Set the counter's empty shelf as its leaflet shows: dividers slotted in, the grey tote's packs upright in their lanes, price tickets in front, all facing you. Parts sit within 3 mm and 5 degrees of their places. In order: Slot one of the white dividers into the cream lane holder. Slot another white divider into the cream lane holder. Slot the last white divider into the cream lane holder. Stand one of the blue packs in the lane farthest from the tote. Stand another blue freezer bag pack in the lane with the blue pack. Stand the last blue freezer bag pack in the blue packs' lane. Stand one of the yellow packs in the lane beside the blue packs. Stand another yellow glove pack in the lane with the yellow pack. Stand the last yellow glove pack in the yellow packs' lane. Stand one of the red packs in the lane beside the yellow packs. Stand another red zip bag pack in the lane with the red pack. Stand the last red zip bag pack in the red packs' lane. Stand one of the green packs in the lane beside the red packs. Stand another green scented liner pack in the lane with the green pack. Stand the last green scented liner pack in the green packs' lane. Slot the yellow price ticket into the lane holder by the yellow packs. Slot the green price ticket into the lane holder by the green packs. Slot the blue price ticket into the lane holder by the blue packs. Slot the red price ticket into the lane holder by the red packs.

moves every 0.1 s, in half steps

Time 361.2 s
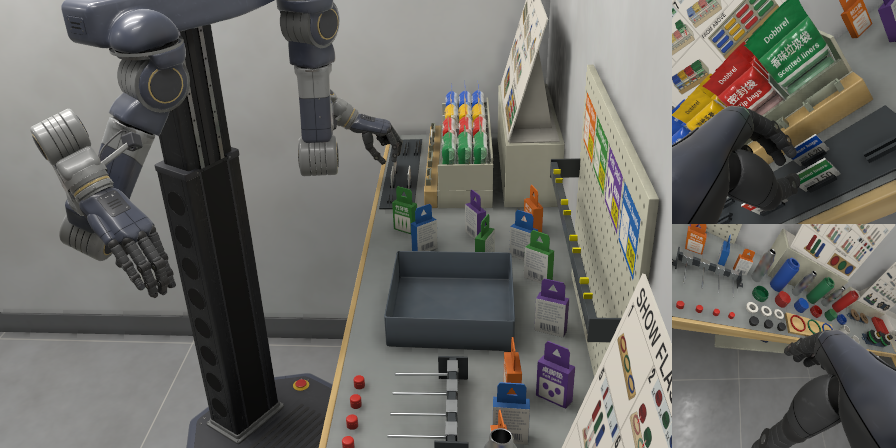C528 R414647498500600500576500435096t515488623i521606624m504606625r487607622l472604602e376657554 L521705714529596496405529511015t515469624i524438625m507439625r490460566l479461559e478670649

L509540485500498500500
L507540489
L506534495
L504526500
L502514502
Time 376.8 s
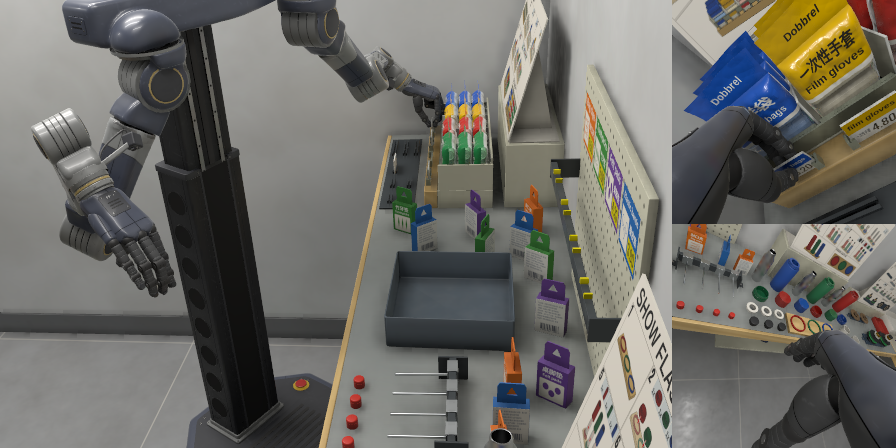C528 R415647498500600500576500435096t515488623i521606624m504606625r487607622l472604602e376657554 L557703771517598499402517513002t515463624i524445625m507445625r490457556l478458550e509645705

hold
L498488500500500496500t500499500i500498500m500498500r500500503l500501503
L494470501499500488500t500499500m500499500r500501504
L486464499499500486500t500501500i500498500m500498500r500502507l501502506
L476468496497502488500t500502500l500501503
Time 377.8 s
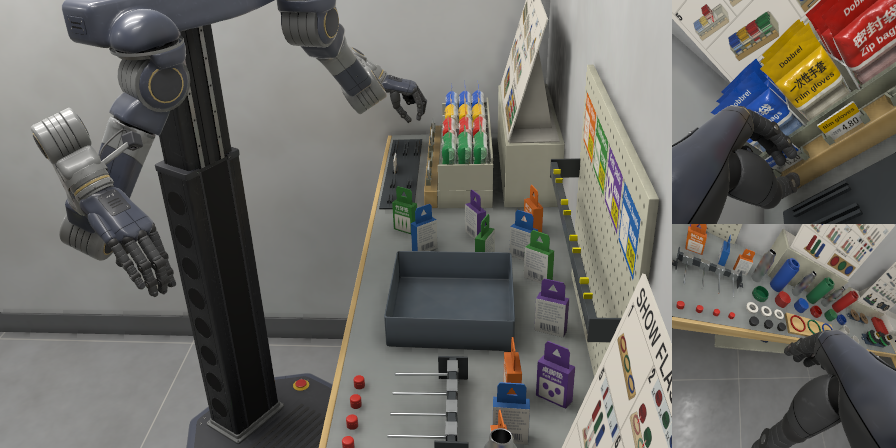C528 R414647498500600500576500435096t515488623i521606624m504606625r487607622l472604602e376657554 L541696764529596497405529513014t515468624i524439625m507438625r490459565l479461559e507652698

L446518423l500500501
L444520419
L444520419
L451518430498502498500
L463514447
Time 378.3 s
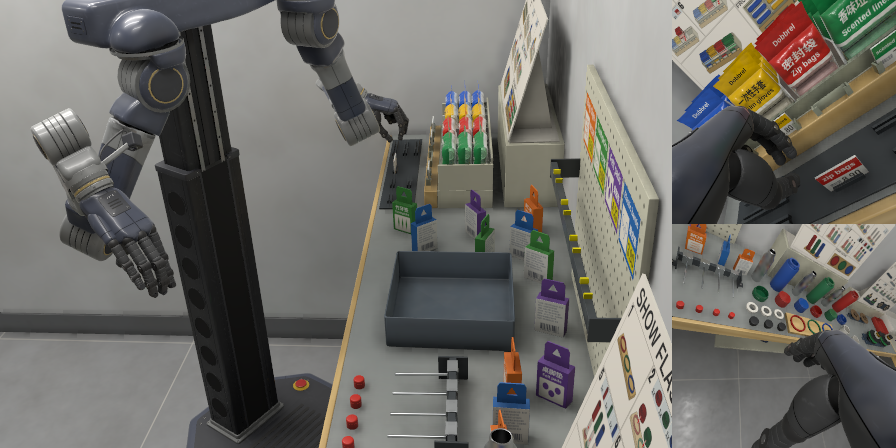C528 R415647498500600500576500435096t515488623i521606624m504606625r487607622l472604602e376657554 L526701743529596497405529514015t515468624i524438625m507438625r490459566l479461559e501664679

L477508466
L491504487
hold
hold
hold
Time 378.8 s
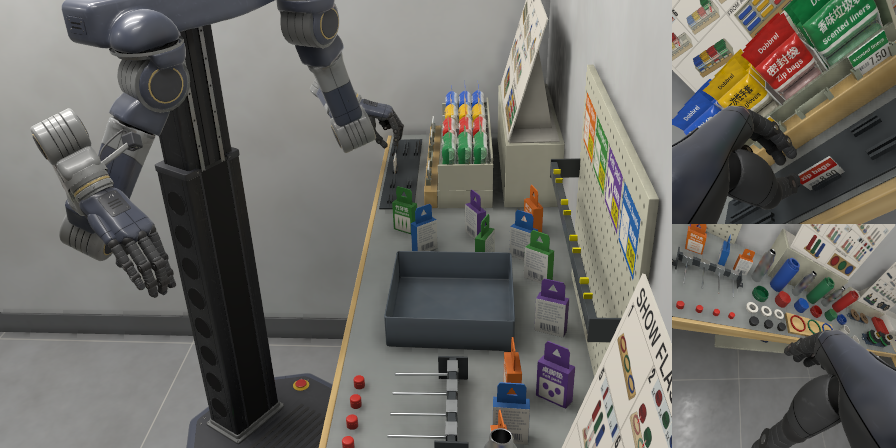C528 R415647498500600500576500435096t515488623i521606624m504606625r487607622l472604602e376657554 L523702738529596496405529514015t515468624i524438625m507438625r490459566l479461559e499666675

hold
L503516490500498500500
L508532481500496500500
L508538483500496500500
L507540487
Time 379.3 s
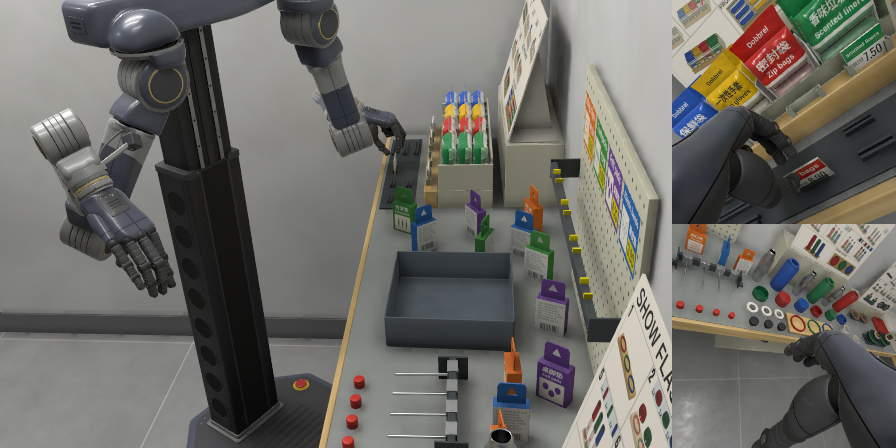C528 R414647498500600500576500435096t515488623i521606624m504606625r487607622l472604602e376657554 L525708735529596496405529512015t515468624i524438625m507438625r490459566l479461559e497667670

L503534494
L502526498
L500514502
hold
hold
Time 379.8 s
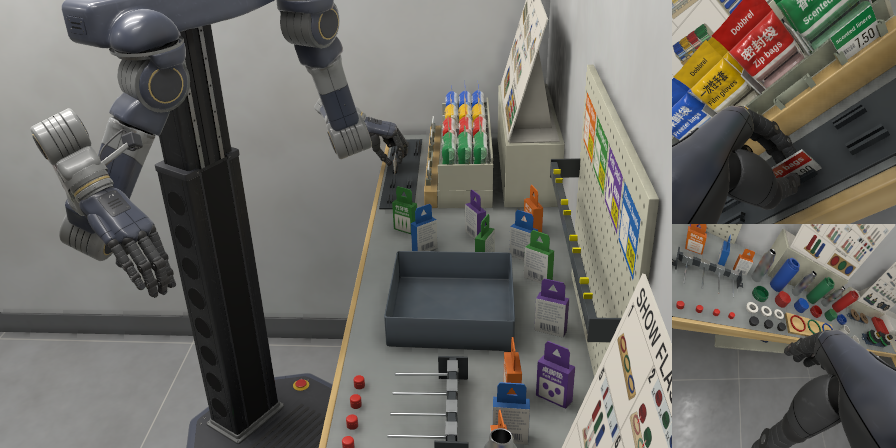C528 R414647498500600500576500435096t515488623i521606624m504606625r487607622l472604602e376657554 L525714734529596496405529511015t515468624i524438625m507438625r490459566l479461559e496667669

L500500500t500496500i500505500m500504500
Lt500495500m500505500
Li500506500m500505500
Lt500496500i500506500m500505500
Lt500496500i500506500m500505500
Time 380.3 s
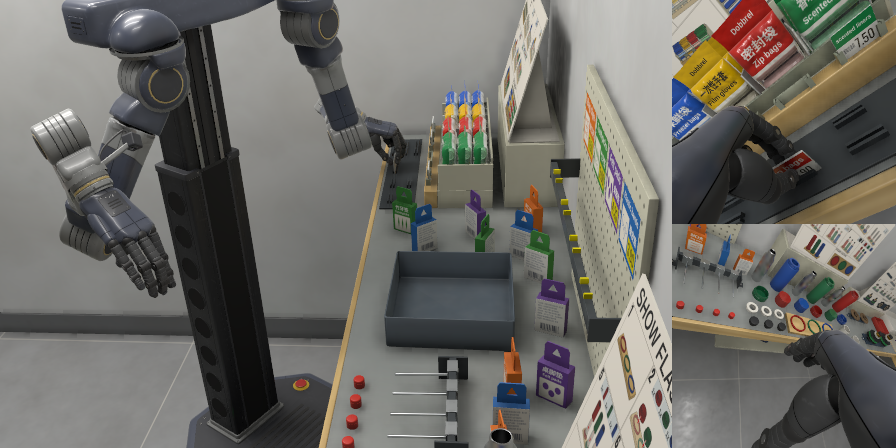C528 R414647498500600500576500435096t515488623i521606624m504606625r487607622l472604602e376657554 L525714734529596497405529511004t515464624i524445626m507444625r490459566l479461559e496667669

Lt500496500i500505500m500505500
L500496500t500499500i499502500m499501500
L500486500t501494498i498504498m499502498r500500499l500500499
L500474502t501489496i498506497m499504497r500500497l500500498
L500468500t502485495i498507497m500506497l501500497
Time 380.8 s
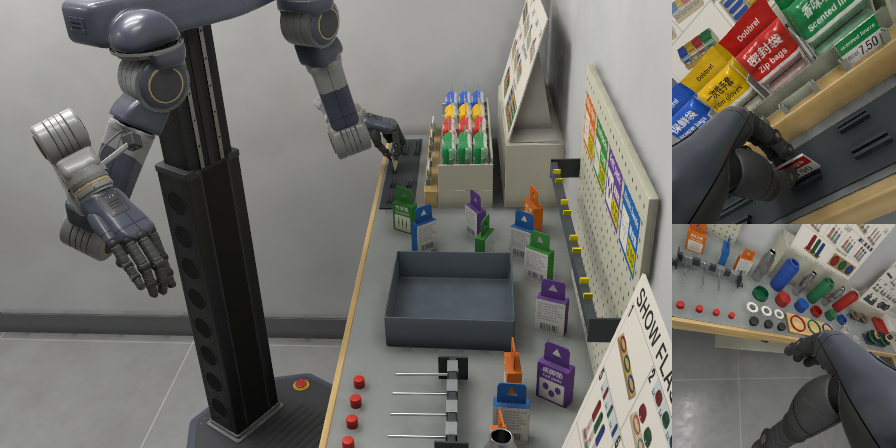C528 R414647498500600500576500435096t515488623i521606624m504606625r487607622l472604602e376657554 L525711734529596497405529511000t515462624i523448626m506446625r490459565l479461559e496668669

L500470500r500500497l501499497
L500484500t502486495i498507497m500507497r500500497
Lr500500497l501499498
Lr500500497l500500498
hold
Lr500499497l500500498
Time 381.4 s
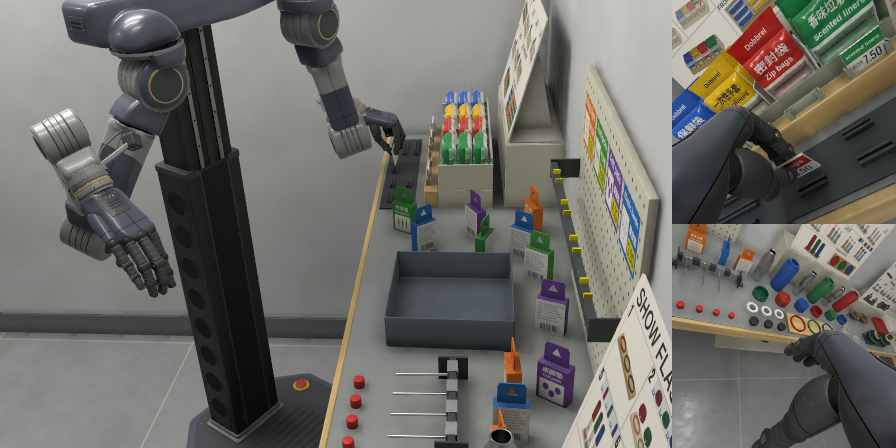C528 R415647498500600500576500435096t515488623i521606624m504606625r487607622l472604602e376657554 L526707734529596497405529512000t515461624i523448625m507447625r490459560l479460554e496667669

hold
L498488500
L498466500r500499498l500499498
L506454495
L519456484
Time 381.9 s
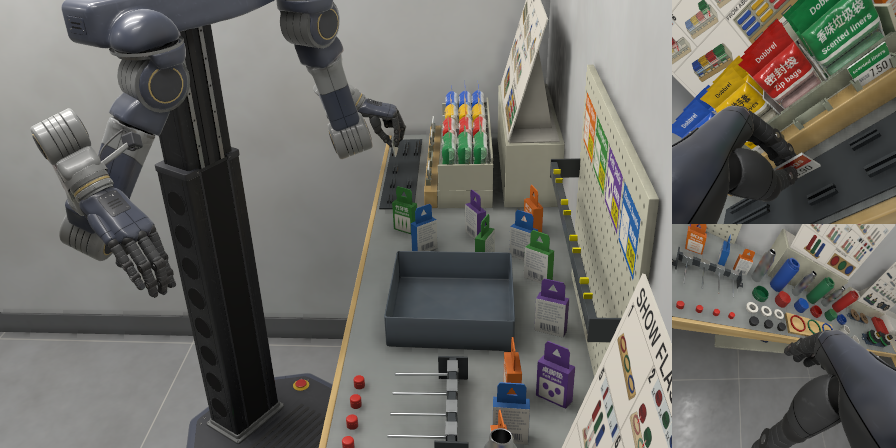C528 R414647498500600500576500435096t515488623i521606624m504606625r487607622l472604602e376657554 L527700734529596497405529511000t515461624i523448625m507447625r490458557l479459551e497667669

L533468471498498502500r499499499l500499499
L546480459
L560488452500498502500
L568496451500498502500
L565502462
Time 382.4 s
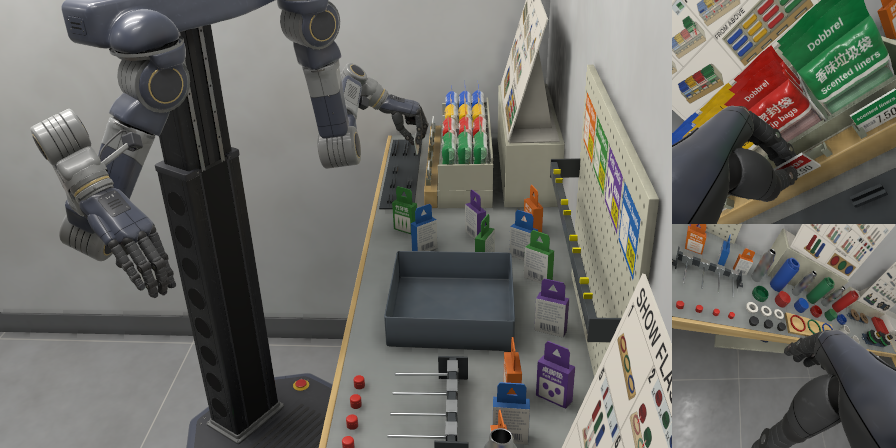C528 R415647498500600500576500435096t515488623i521606624m504606625r487607622l472604602e376657554 L542696722526596497404526510000t515461624i523448625m507447625r490457556l478458551e490670658

L554508479
L535510493
L514506499
L502500500500500500500
hold
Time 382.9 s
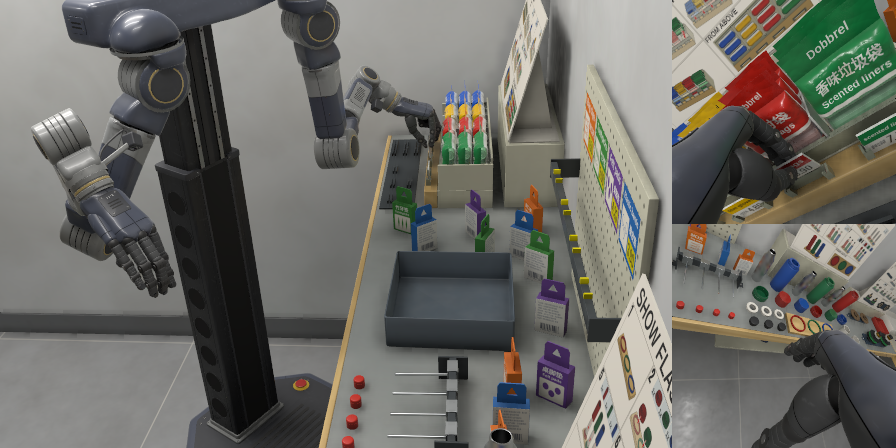C528 R415647498500600500576500435096t515488623i521606624m504606625r487607622l472604602e376657554 L548697720526596497404526510000t515461624i523448625m507447625r490457556l478458551e489670657

hold
L498502500500498502500
L500504500500496502500
L500506500502498502500t501487495i499506498
L500508500500500502500
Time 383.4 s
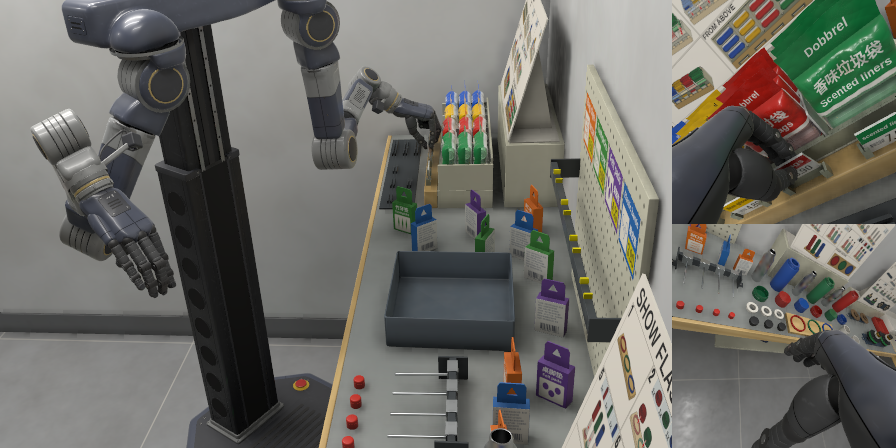C528 R415647498500600500576500435096t515488623i521606624m504606625r487607622l472604602e376657554 L548698719525597498403525508000t515461624i524448626m507447625r490457556l478458551e487670656

L500510500500500504500
L500512500501498506500
L500514500501498506500
L502514502503500506500
L502514502503500508500
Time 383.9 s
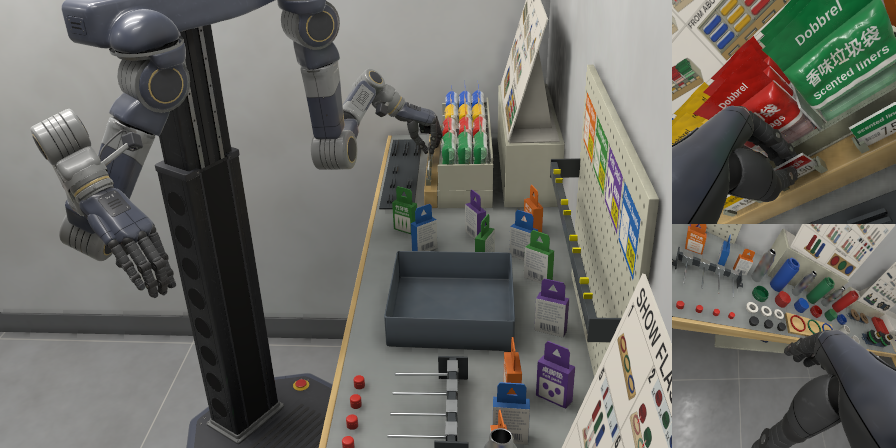C528 R415647498500600500576500435096t515488623i521606624m504606625r487607622l472604602e376657554 L549701719520598499402520508000t515461624i524448626m507447625r490457556l478458551e487670656

L502512500501500508500
hold
hold
hold
Lt501493498i499503499m499503499
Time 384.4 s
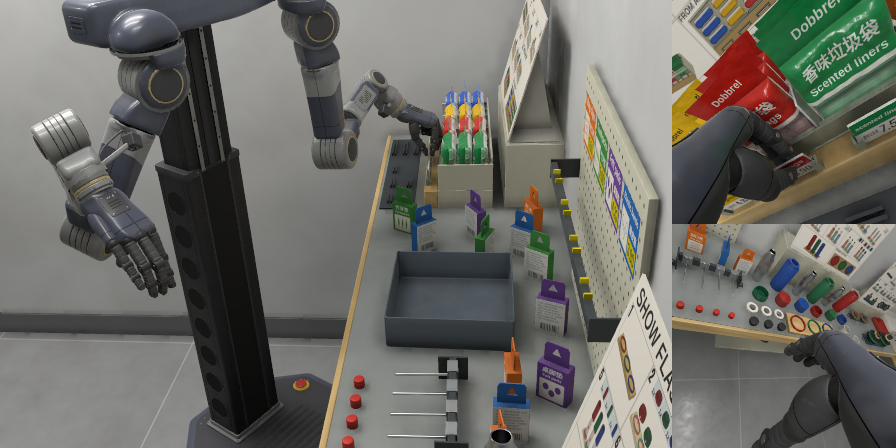C528 R415647498500600500576500435096t515488623i521606624m504606625r487607622l472604602e376657554 L549703719517599499402517508000t515461624i524448626m507447625r490457556l478458551e487670656

Lt499500500i500501500m500501500
Lt500502500i500498500m500499500
Lt500503500i500497500m500497500
Li500497500
Li500498500
Lt500499500i500497500m500498500r500501502l500501501
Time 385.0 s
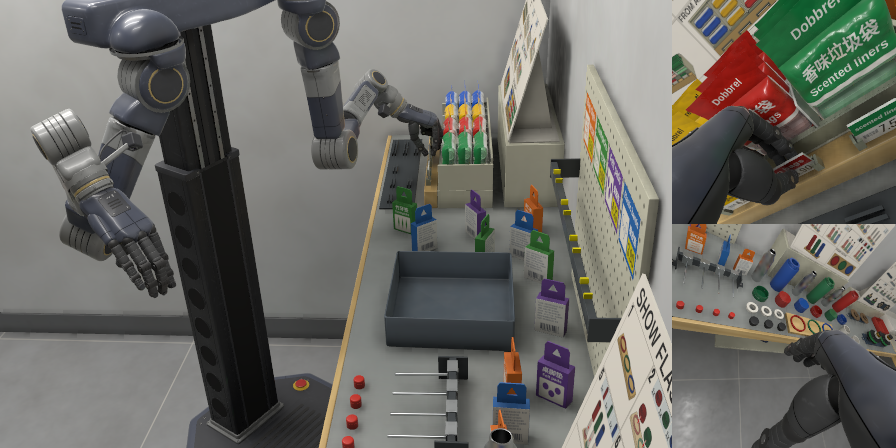C528 R415647498500600500576500435096t515488623i521606624m504606625r487607622l472604602e376657554 L549703719517599499402517508005t515464624i524445626m507444625r490457556l478458551e487670656

Lt500499500r500501504l501502505
L498492502500500496500l500501504
L496474502499500490500m499500500r500501506l501501506
L486462503499500486500t500502500i500498500m499498500
L474458504499500488500r500501504l501501504
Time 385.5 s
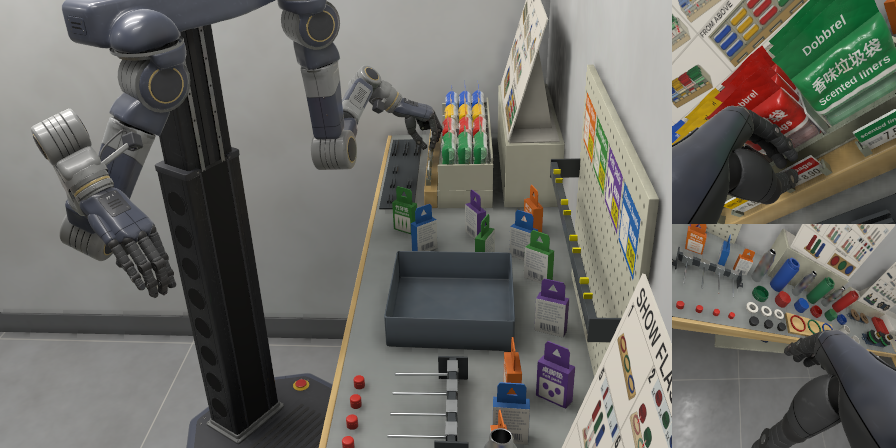C528 R415647498500600500576500435096t515488623i521606624m504606625r487607622l472604602e376657554 L547697720524597499403524508007t515464624i524442626m506442625r490459563l479461558e487670656

L458458506499500490500t500506500i500495500m500494500r500501503l500500502
L443458509r500500502
L429458513498500498500t500508500i500493500m500493500r500500501l500500501
L423456513t500507500i500494500m500494500
L427460513t501507500i500494500m500494500
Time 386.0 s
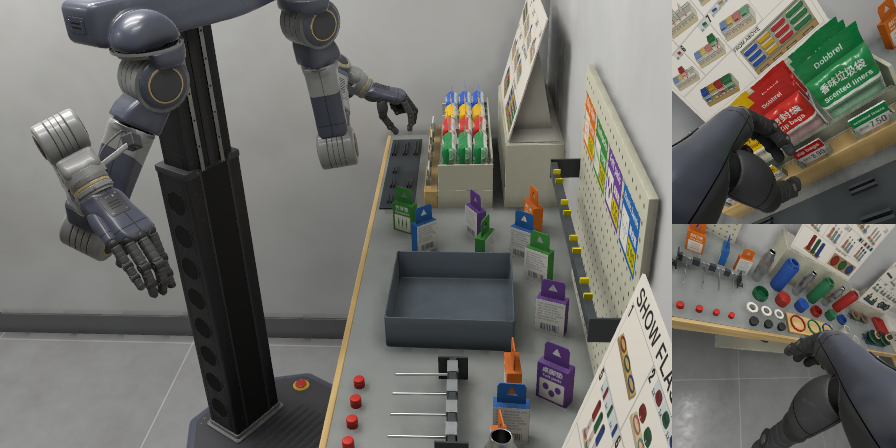C528 R414647498500600500576500435096t515488623i521606624m504606625r487607622l472604602e376657554 L529685722528596499404528507025t514473624i524433626m506433625r490459566l478461560e489670658

L441466512498500498500t501507500i500493500m500493500
L451470509m500495500
L455474508t500504500e499498530
L463480510t500504500i500497500m500497500e470502523
L474488504e467502511
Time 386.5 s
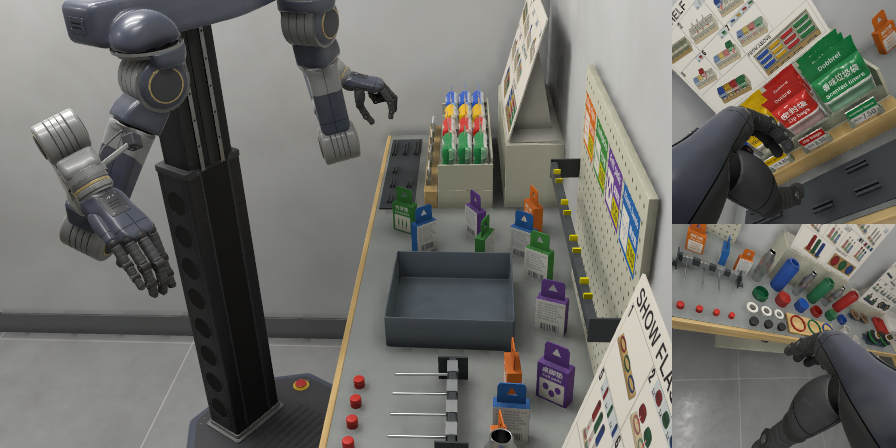C528 R415647498500600500576500435096t515488623i521606624m504606625r487607622l472604602e376657554 L517677724529596498405529507039t515480624i524426626m506426625r490459566l478461560e490669665

L486494501t500502500e482502504
hold
hold
hold
hold
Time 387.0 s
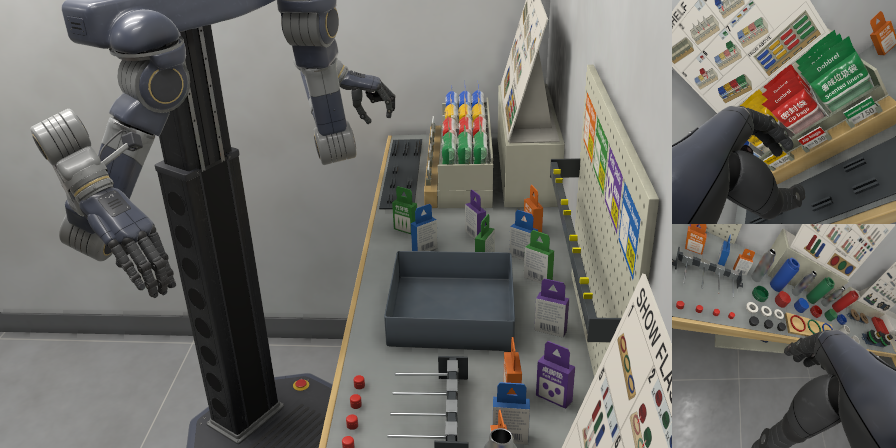C528 R415647498500600500576500435096t515488623i521606624m504606625r487607622l472604602e376657554 L516677724529596498405529507041t515482624i524426626m506425625r490459566l478461560e488669665

hold
hold
hold
L500500502
hold
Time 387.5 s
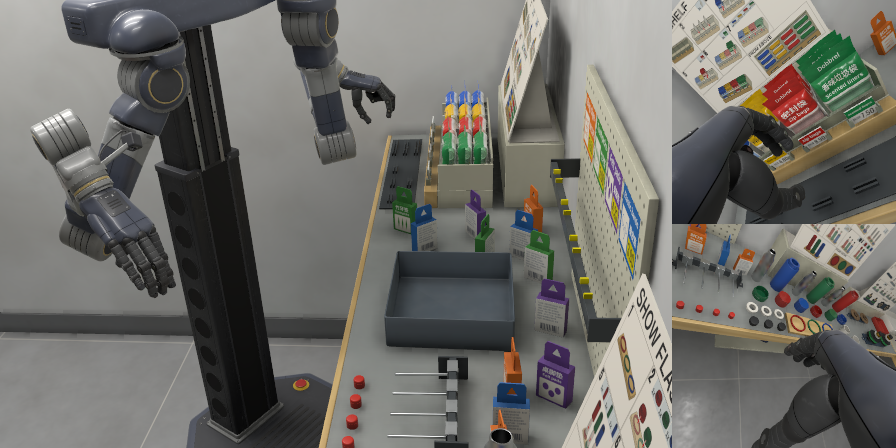C528 R414647498500600500576500435096t515488623i521606624m504606625r487607622l472604602e376657554 L516677724529596498405529507041t515482624i524426626m506425625r490459566l478461560e488669666

hold
hold
hold
hold
hold
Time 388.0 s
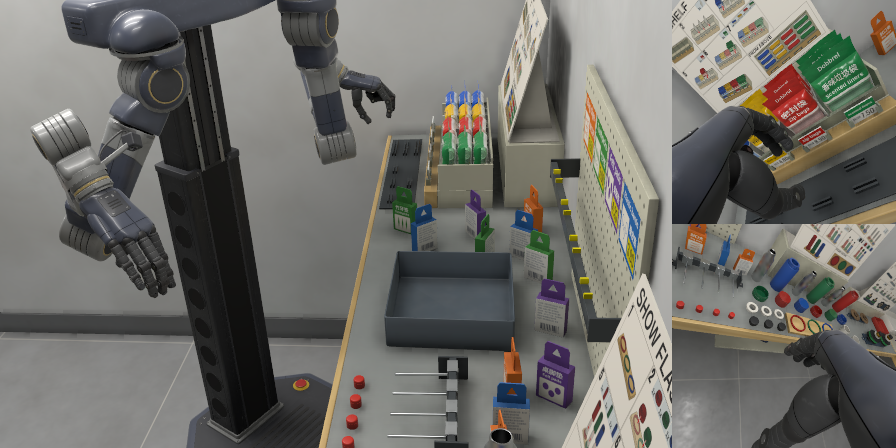C528 R414647498500600500576500435096t515488623i521606624m504606625r487607622l472604602e376657554 L516677724529596498405529507041t515482624i524426626m506425625r490459566l478461560e488669666

done
